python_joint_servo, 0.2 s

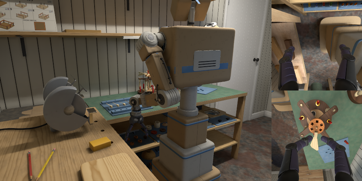R joints 118 36 -125 86 -75 20 142, 444 -359 1031, 2 -5 -100, 99 -11 3, 23, tips 0 -20 146, 0 20 147. L joints -34 -8 0 115 32 -78 54, 130 290 705, 0 0 -100, 0 -100 0, 126, tips 0 75 146, 0 -74 147. Torso joints 557. Base. Camera -803 760 1263, 87 -43 -24, -45 -89 -1
right.servo_j([2.062, 0.627, -2.177, 1.500, -1.308, 0.354, 2.486])
right.gripper.move(0.023)
right.move_thumb(0.000, -0.020, 0.146)
right.move_index(0.000, 0.020, 0.147)
left.servo_j([-0.590, -0.132, 0.003, 2.000, 0.555, -1.365, 0.947])
left.gripper.move(0.126)
left.move_thumb(0.000, 0.075, 0.146)
left.move_index(0.000, -0.074, 0.147)
torso.move(0.557)
base.move(0.000, 0.000, 0.000)

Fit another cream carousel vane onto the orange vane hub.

left.servo_j([-0.590, -0.133, 0.005, 2.000, 0.554, -1.364, 0.946])
base.move(0.000, 0.001, 0.006)
